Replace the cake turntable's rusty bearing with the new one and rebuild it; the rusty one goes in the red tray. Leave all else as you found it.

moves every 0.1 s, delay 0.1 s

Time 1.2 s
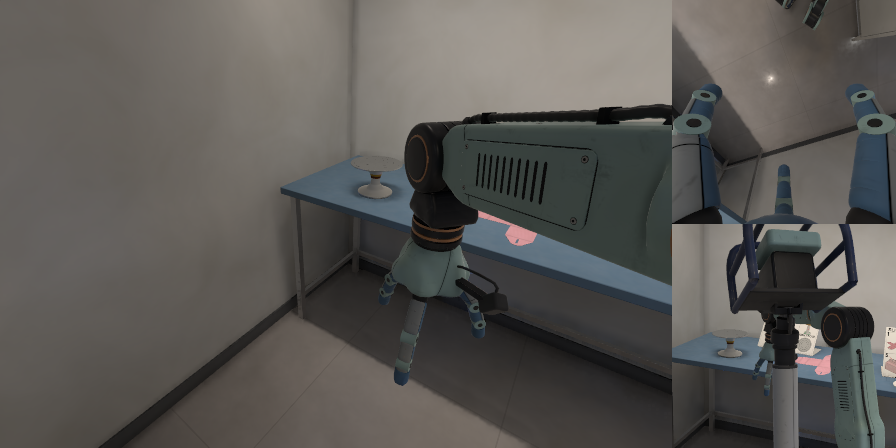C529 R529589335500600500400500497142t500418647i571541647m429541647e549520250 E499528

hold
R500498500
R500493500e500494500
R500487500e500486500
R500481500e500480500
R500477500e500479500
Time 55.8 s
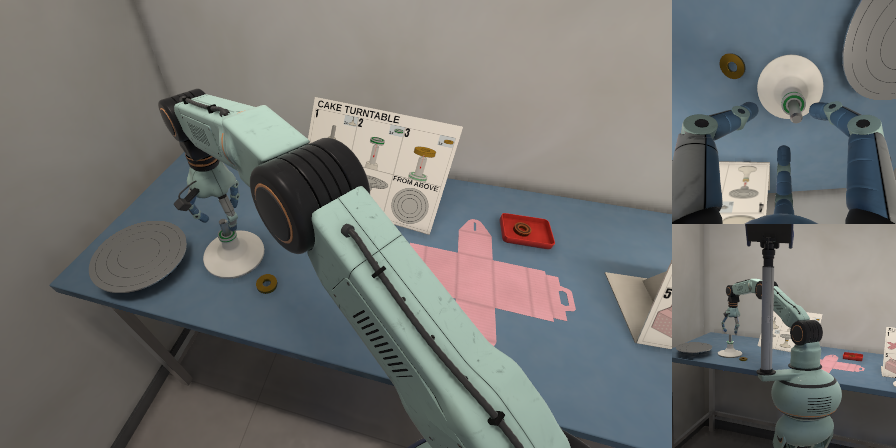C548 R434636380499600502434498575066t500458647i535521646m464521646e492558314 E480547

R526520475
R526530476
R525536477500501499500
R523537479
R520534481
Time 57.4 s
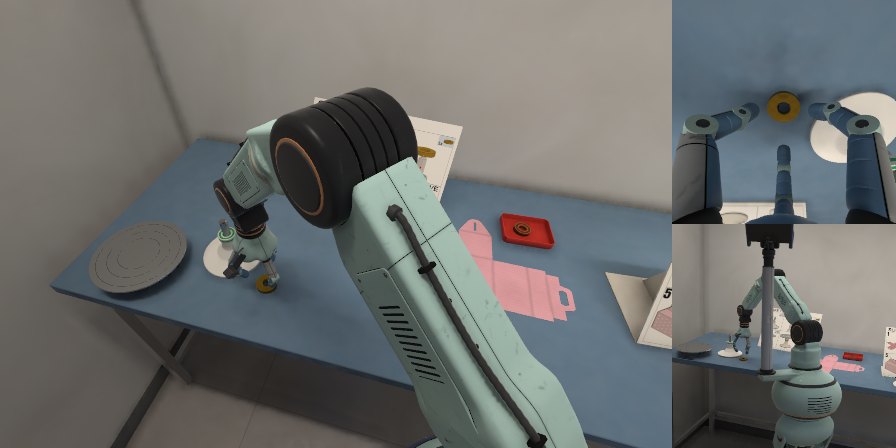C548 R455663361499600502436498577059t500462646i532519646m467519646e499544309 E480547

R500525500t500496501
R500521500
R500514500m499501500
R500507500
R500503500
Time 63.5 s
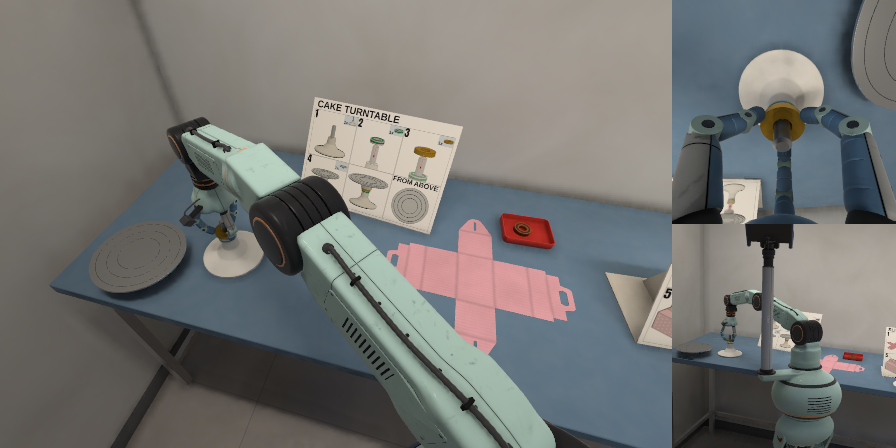C548 R429652385498600501434498575045t500468645i526514645m474515645e487577319 E480547

R500502500t500504499i495498499m504497499
Rt500499500i501500500m499501500
Rt500497500i503501500m498502500
Rt500496500i503501500m498502500
hold
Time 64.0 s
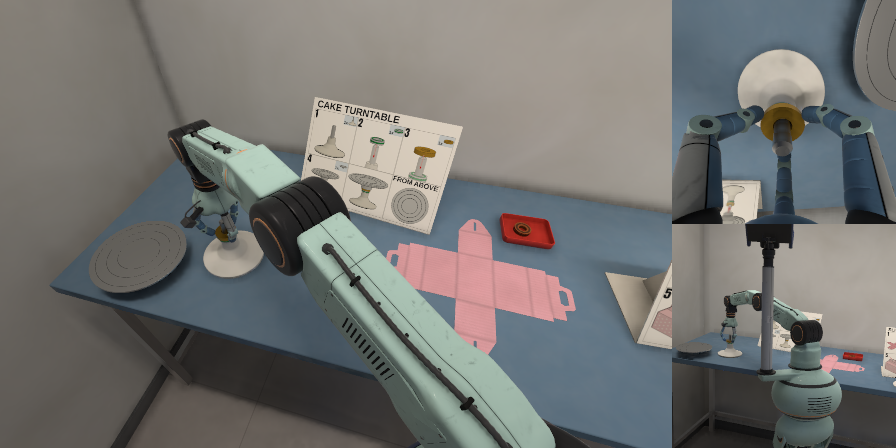C548 R429653385498600501434498575050t500465646i528516646m472517645e487578320 E480547

Rt500499500i503502500m497501500
Ri503502501m497501501
Rt500499501i503502501m497501501
Rm497501501
Ri502501500
Ri501501500
hold
R500499500
R500493500
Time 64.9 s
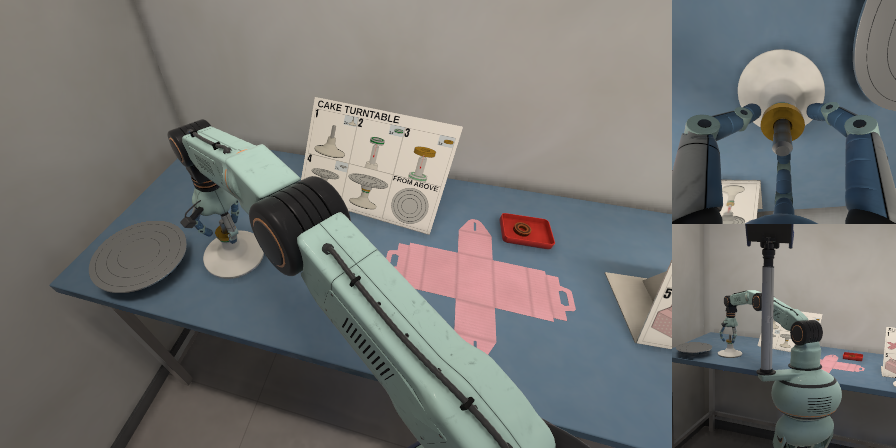C548 R429653385498600501434498575060t500462647i533519647m467519647e487578320 E480547

R500484500
R499474498499499501500
R499469497498498503500t500506500i495497500m505497500
R499473494496497507500t500504500i497499500m503499500
R497482491494497511500t500505499i492496498m508496498
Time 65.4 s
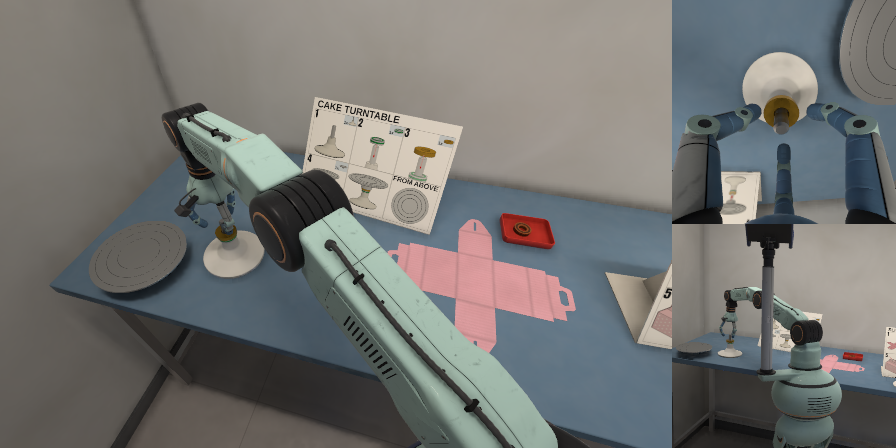C548 R429643385496600500433497574057t500464647i532518647m468518647e488574319 E480547

R496490489494497515500t500504500i496498500m504498500
R495494487494497517500t500504500i497498500m503498500
R495495485494499518500t500504501i498498501m503498501
R494496484495501519500t500504500i497498500
R493496483497502519500t500502499i497498499m503498499
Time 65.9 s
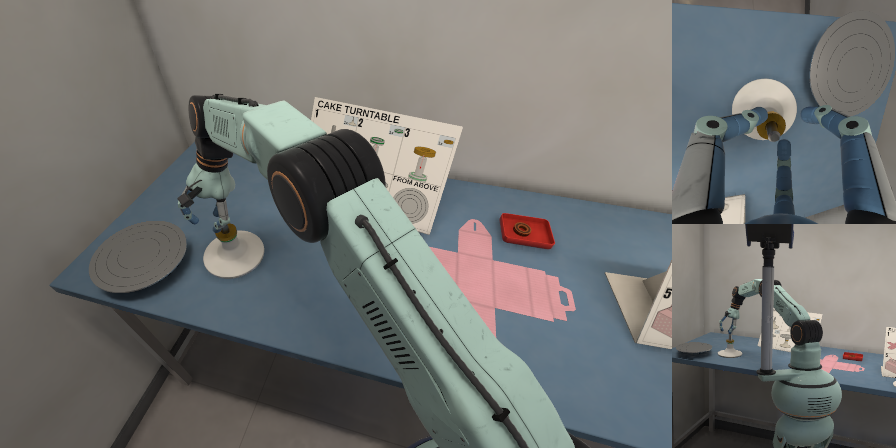C548 R425637378470595489432487572043t500471646i526515646m474515646e496558317 E480547

R492495483498504519500t500509497i488493496m512493496
R491495482500507518500t500503499i497498499m504498499
R489496481502509516500t500508498i491495497m509495497
R487497480504511514500t500496502i505503502m495503502
R485499480507512511500
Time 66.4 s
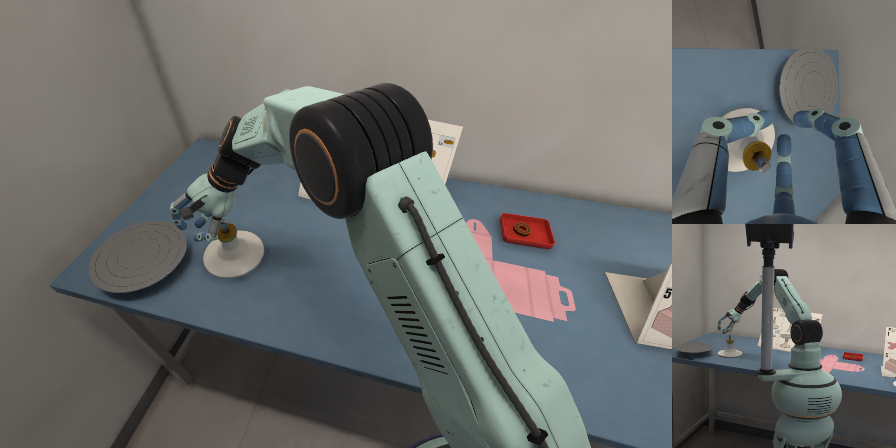C548 R420634368439579493448467578025t500478645i518510644m483510644e504543311 E480547

R484501480510512505500t500495502
R483503479512512500500
R482505479513510496500
R481507480514508493500
R478507482516506492500
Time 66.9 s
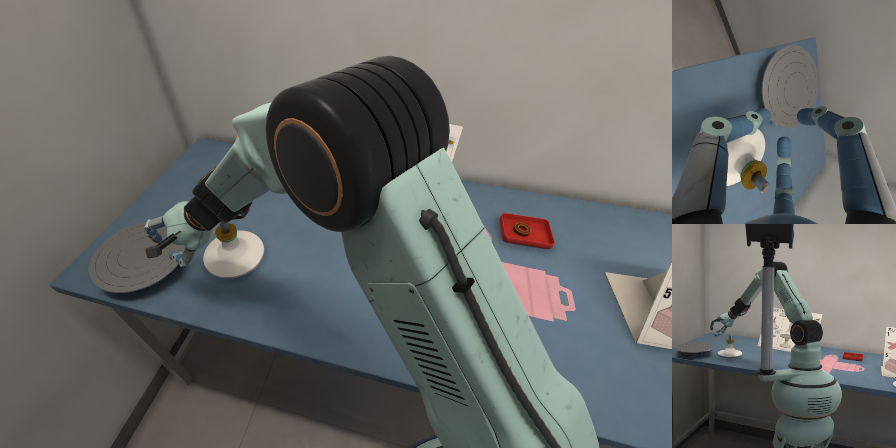C548 R411635358435573521467448579036t500474647i523513646m478513646e501534298 E480547

R478509484516505491500
R477510485516506492500
R476510486517507492500
R476510487515507493500
R478511488513508494500
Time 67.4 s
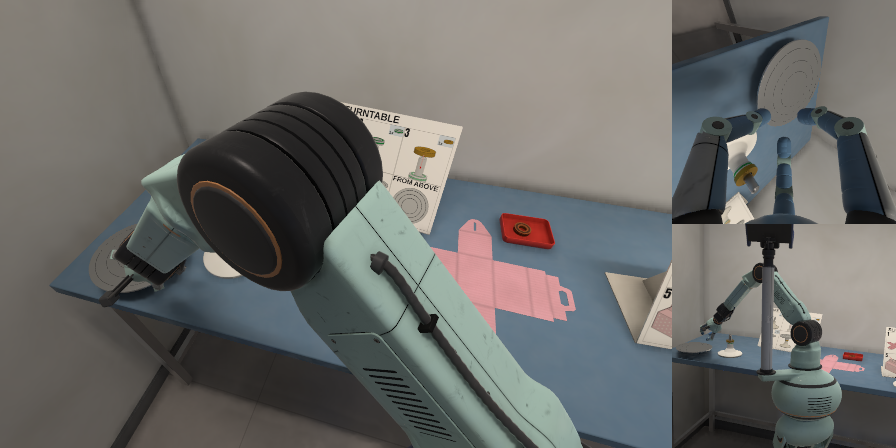C548 R400640350450571550466431564036t500474647i523513646m478513646e489537288 E480547

R484509491509507495500
R490506493505505496500
hold
R499500499501500500500
hold
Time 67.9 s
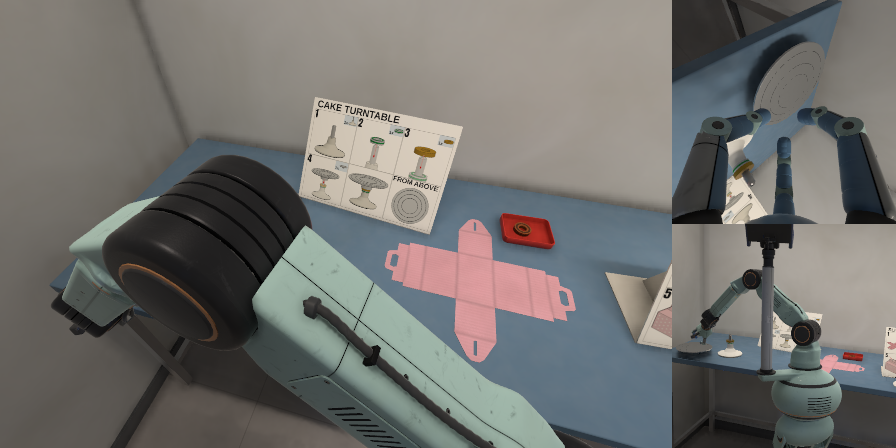C548 R393644345461566564466425557036t500474647i523513646m478513646e479545283 E480547

hold
hold
R501504500501500500500
R501509500503501501500
R501517500505501502500
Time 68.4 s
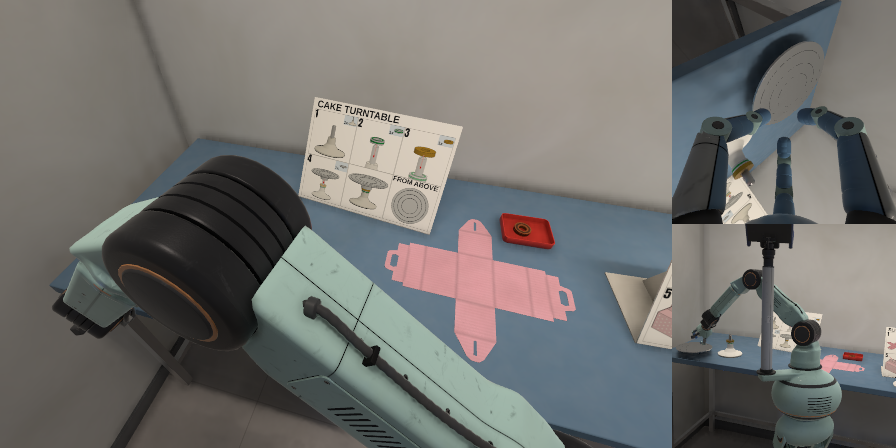C548 R393644346461566565466424556036t500474647i523513646m478513646e478545283 E480547

R501524500507500504500
R500531500509500506500
R499536501511500507500
R496533505512500507500
R492526509511499507500
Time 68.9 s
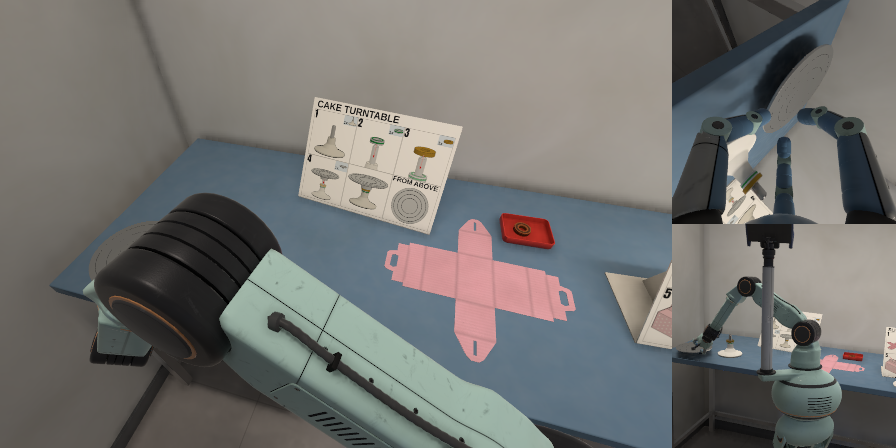C548 R393658346457552573473415545036t500474647i523513646m478513646e471556284 E480547

R488516517510499507500
R485508525509500506500
R484503529507500504500t500506498i494497498m506496498
R484501528505500503500t500502500i498499500m502499500
R485499526505500503500t500507498i492496497m508495497
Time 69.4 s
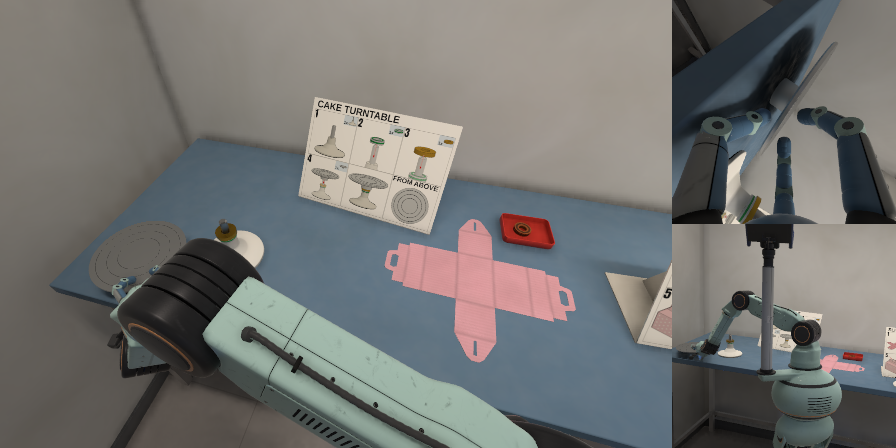C548 R386665356451534581483406529033t500476646i522512646m479512646e465574288 E480547

R488499523504500502500t500499501i502501501m499501501
R491500516t500498501i502501502
R494500510501500501500
hold
R499500502
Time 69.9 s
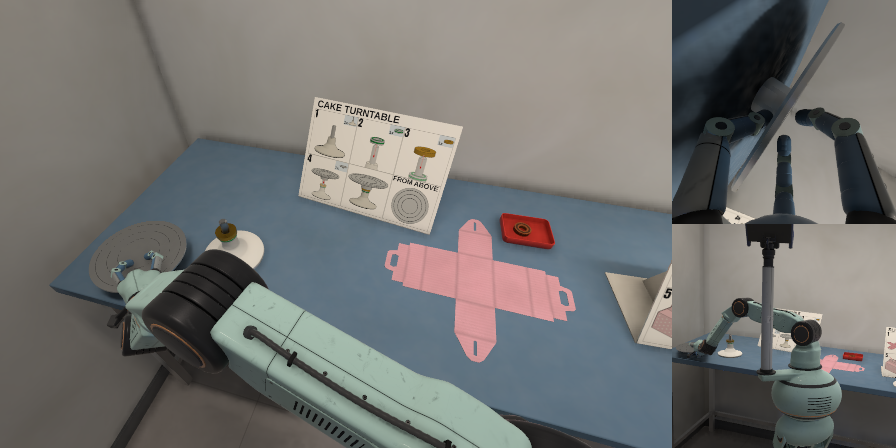C548 R379665367451527583486404524031t500477647i521512647m480512646e464583292 E480547

R500500500
Rt500505500i495497499m504498500
hold
Rt500505500i495497500m504497500
Rt500505500i496498500m504497500
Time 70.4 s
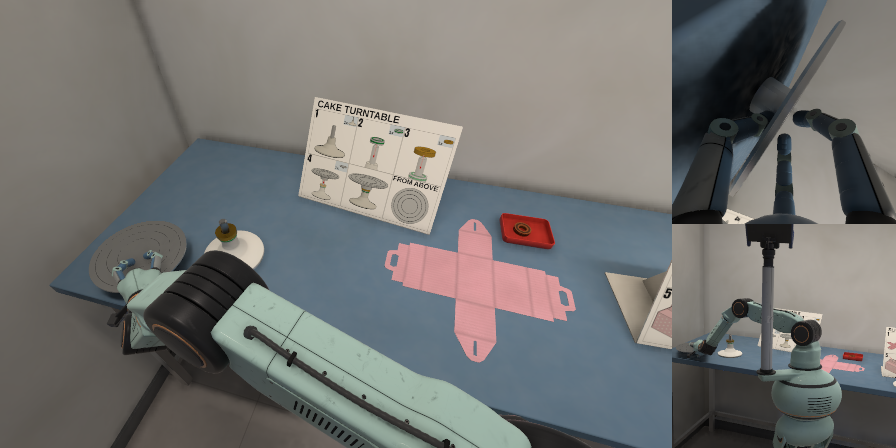C548 R379665367451527583486404523023t500481647i517510646m483510646e464583292 E480547

Rt500500499i496498500m504497500
Rt500499499i496497500m504498500
Ri496497500m504498500
Ri496497500m504498500
Ri495497500m504497500
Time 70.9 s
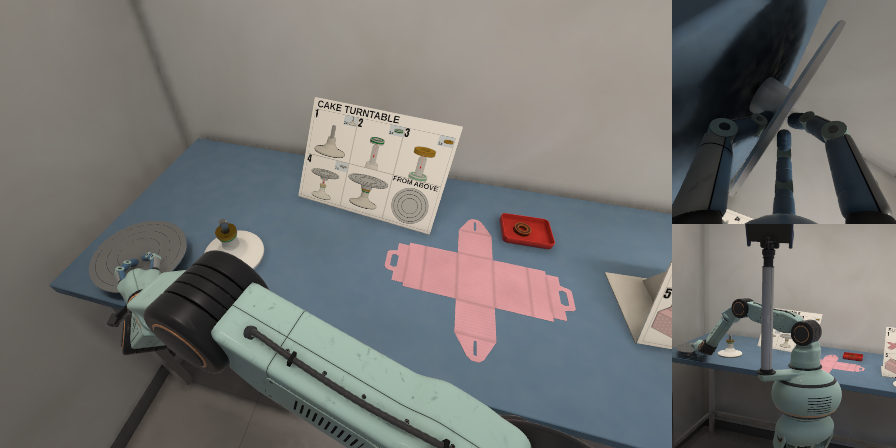C548 R379665367451527583486404523015t500480646i511506647m488507647e464583292 E480547

Ri495498500m504497500
Ri495497500m505497500
Ri496498500m505498500
Rt500503499i495497497m504498497
Rt500513494i484491488m516491488
Rt500523488i472485475m527485476
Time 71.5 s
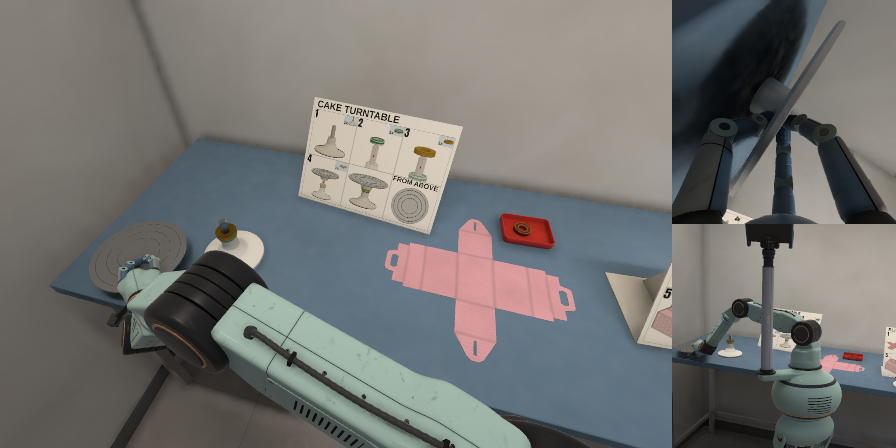C548 R379665367451527583486404523005t500481646i506502647m493502646e464583292 E480547

Rt500529481i466482465m534482466
Rt500528482i467482466m533483467
Rt500528482
hold
hold
R500499500502500501500
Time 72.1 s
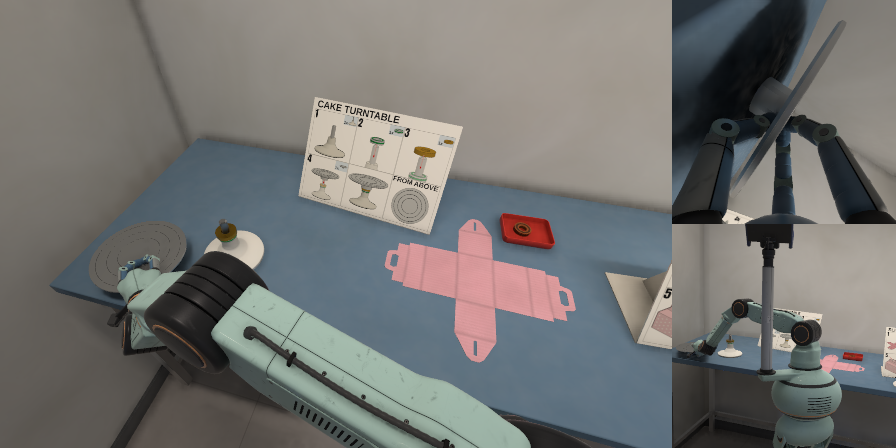C548 R379665367450526583487404523002t500483645i504501645m495502645e464584292 E480547

R500497501504500502500
R500496502506500504500
R499493502509500505500
R499489501511500506500
R500483501512500507500i467482467
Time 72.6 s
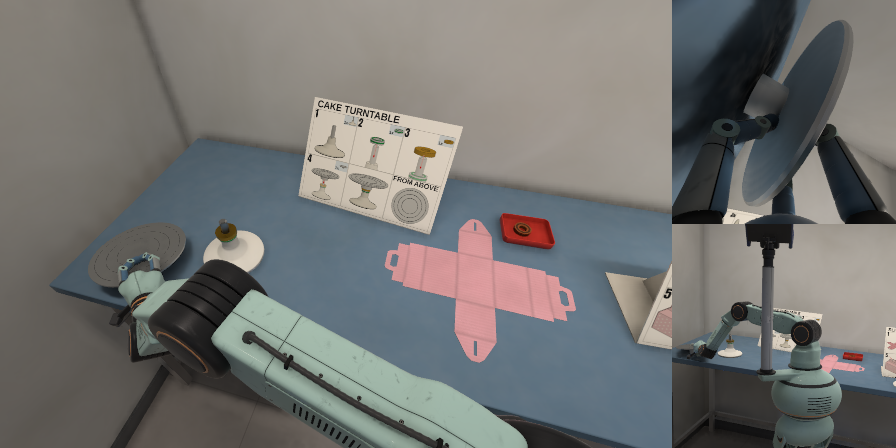C548 R379663368449513585493401511000t500485644i504501645m495501645e463588292 E480547

R504478501511500507500t500525484
R509470501510500506500
R520467502508500505500
R529469503506500504500
R537470503505501503500
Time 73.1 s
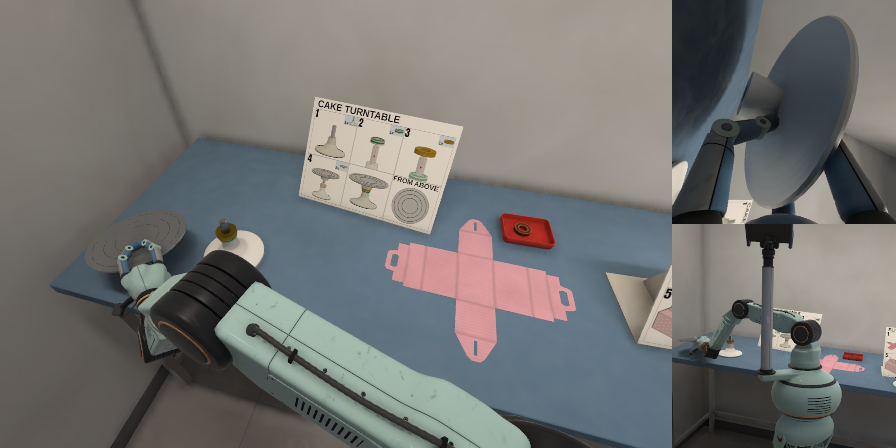C548 R385649369448494585503400495000t500486644i504501645m495501645e465585294 E480547

R540472503505501503500t500525485
R542472503505501503500
R542473504505501503500
R542474504505501503500i467482466
R542476504505501503500
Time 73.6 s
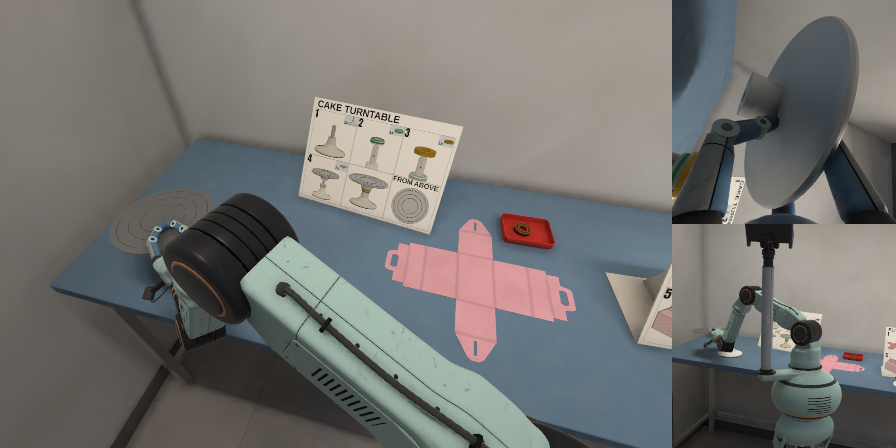C548 R407635371449486585507401488000t500486644i504501645m495501645e473567298 E480547

R542481504505501503500
R543487504505501503500
R542494504505502503500
R537498503505501503500
R528500502504501502500
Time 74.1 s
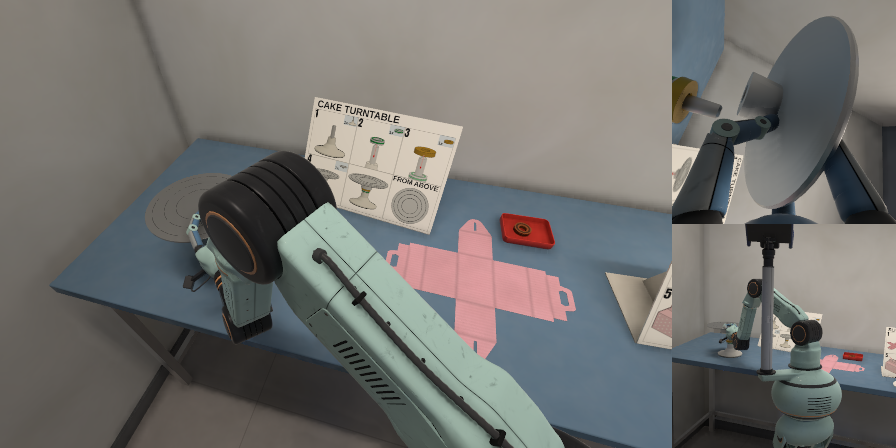C548 R429628373451479585510402482000t500486644i504501645m495501645e482558304 E480547

R518499501503501502500
R508499501
R503499500
hold
R500498500
R500498500502500501500
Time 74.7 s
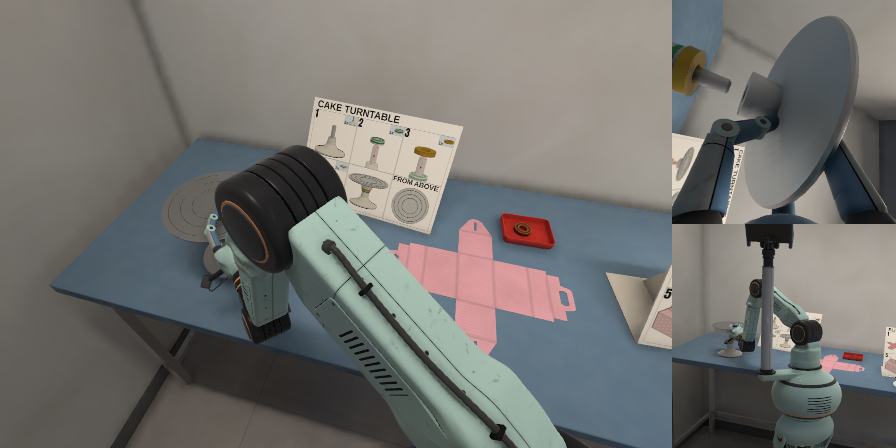C548 R436628373452477584512403480000t500486644i504501645m495501645e485558307 E480547

hold
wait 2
R500498500502500501500
Ri466482466
R500500501501500501500
R500502501
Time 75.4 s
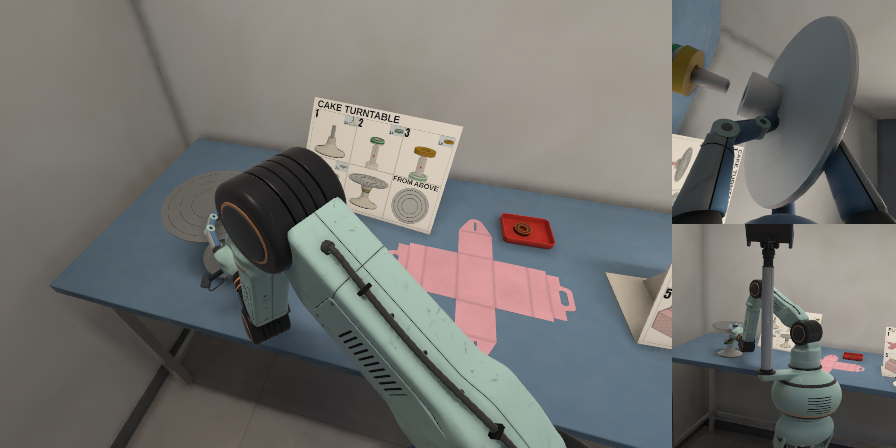C548 R436628373452475584512403479000t500486644i504501645m495501645e485559307 E480547

R500505502500500501500
R500507503
R500509502500500500500
R500510501
R500511501
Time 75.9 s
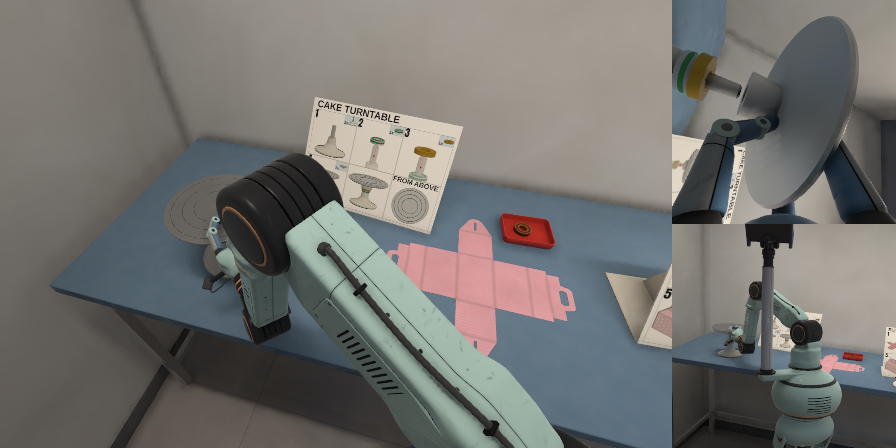C548 R436632374452477585512403480000t500486644i504501645m495501645e484562309 E480547

R500512500
R500513500t500524485m533482467
R500512500
R501510500501500501500
R500508500
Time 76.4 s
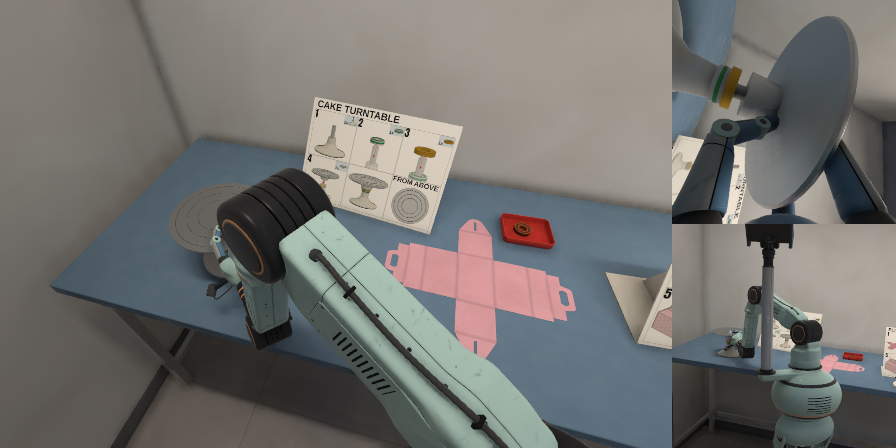C548 R436640375452477585512403481000t500485644i504501645m495501645e482568311 E480547

R500504500
R500502500
hold
R500501500t500524486i466482465
hold
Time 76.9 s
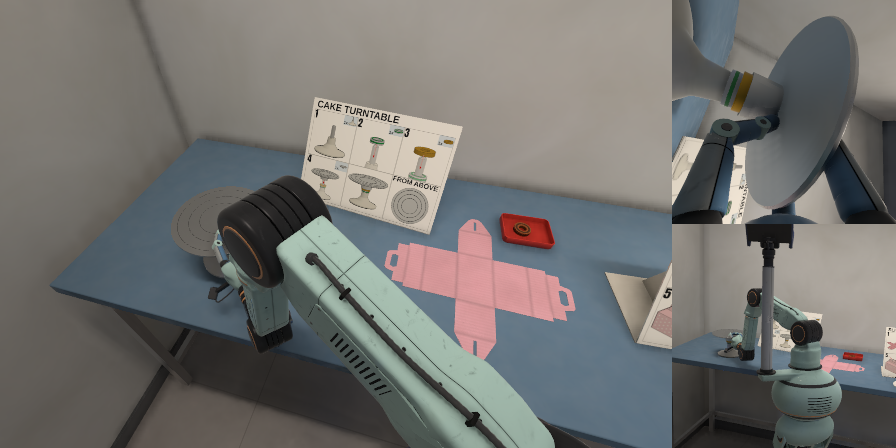C548 R436642375452477585512403480000t500486643i504502645m495502645e481571311 E480547

hold
R500499500501500501500
hold
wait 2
R500501500499500499500t500515492i477488481m522488482
Rt500503499i496498498m504498498
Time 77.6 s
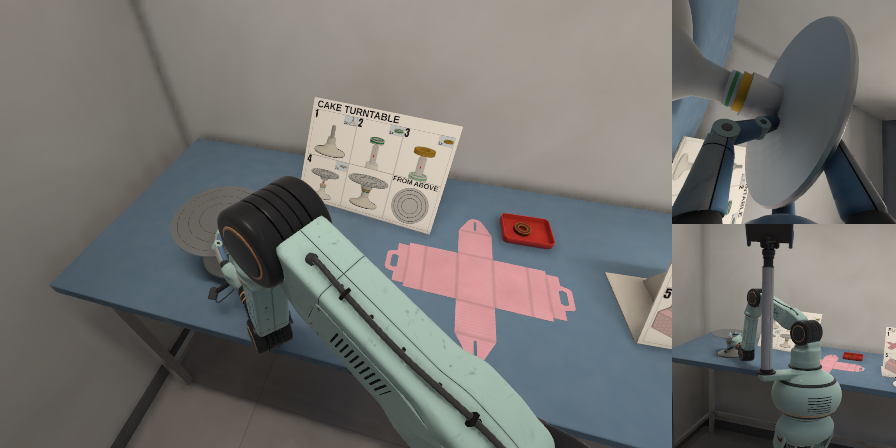C548 R436642375452477585512403480000t500486644i504502645m495502645e481571311 E480547

R501501499499500499500t500498500i502500500m498500500
R501501498499500499500t500496500i504501500m496501500
R501500498499500499500t500491500i510504499m489505499
R501500498498500499500t500488502i516508500m485508500
R503500495497500499500t500493502i517509499m485508500
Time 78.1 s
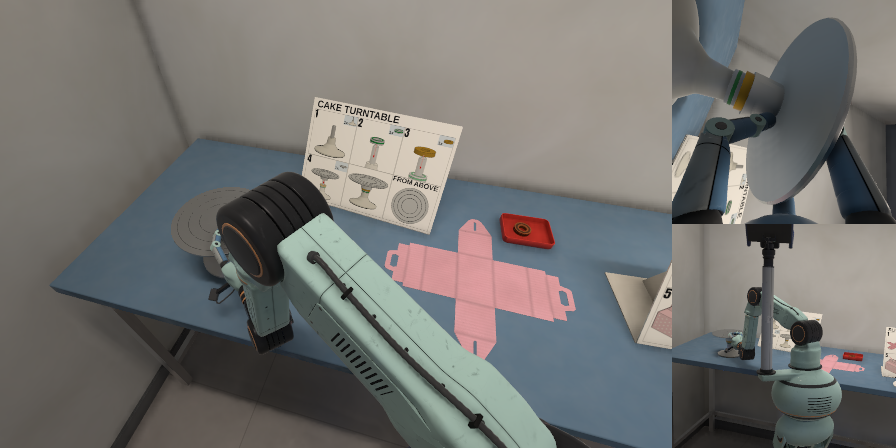C548 R436642374451480585510402483016t500479644i511506646m487506645e481569311 E480547

R505499491497500498500t500500502i509505501m493504501
R509498484495500497500i502502501m499501501
R513498476492500495500i498500501
R516496470490500494500
R518492467488500494500t500493500i504503500m495504500
